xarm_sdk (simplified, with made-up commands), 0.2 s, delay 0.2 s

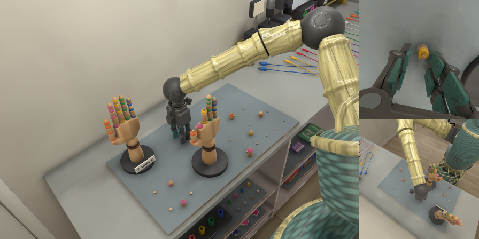R 737 -59 45, -1 0 -100, -99 -12 1, 33. Camera 26 308 892, 64 -33 -69, -54 -83 -11
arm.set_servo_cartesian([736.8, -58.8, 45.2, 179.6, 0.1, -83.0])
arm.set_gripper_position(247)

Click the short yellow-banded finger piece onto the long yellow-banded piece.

arm.set_servo_cartesian([736.3, -59.8, 45.8, 179.5, 0.0, -83.0])
arm.set_gripper_position(0)
